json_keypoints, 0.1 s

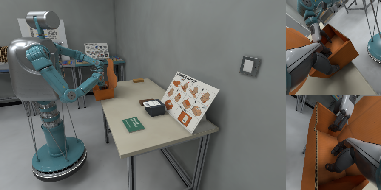R 460 -26 797, 1 0 -100, 58 81 0, 42, tips 15 20 124, 21 76 125, 4 77 125. L 457 122 825, 0 1 -100, -3 100 1, 19, tips 16 -34 123, 21 -67 125, 4 -68 125. Base. Camera 309 -1383 1366, 33 86 -40, 93 -36 1
{"right": {"points": [459.1, -25.5, 917.1, 441.9, -51.2, 797.1, 477.9, -0.6, 797.2], "thumb": [15.4, 19.7, 123.9], "index": [20.6, 76.5, 124.9], "middle": [4.0, 76.9, 125.1]}, "left": {"points": [456.9, 121.0, 945.3, 455.9, 141.5, 825.6, 457.2, 102.9, 825.1], "thumb": [16.1, -33.6, 123.0], "index": [21.1, -66.9, 125.0], "middle": [4.3, -67.6, 124.9]}, "base": [0.0, 0.0, 0.000]}

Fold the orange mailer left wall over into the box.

{"right": {"points": [457.9, -26.5, 907.2, 438.9, -53.6, 787.7, 475.1, -2.6, 786.7], "thumb": [15.6, 18.5, 124.2], "index": [20.7, 75.9, 124.9], "middle": [4.1, 76.4, 125.5]}, "left": {"points": [458.5, 122.0, 942.6, 457.6, 135.6, 822.8, 458.4, 112.0, 822.4], "thumb": [18.1, -55.6, 114.0], "index": [20.1, -49.8, 120.0], "middle": [4.3, -58.9, 122.1]}, "base": [0.1, 0.0, 0.000]}
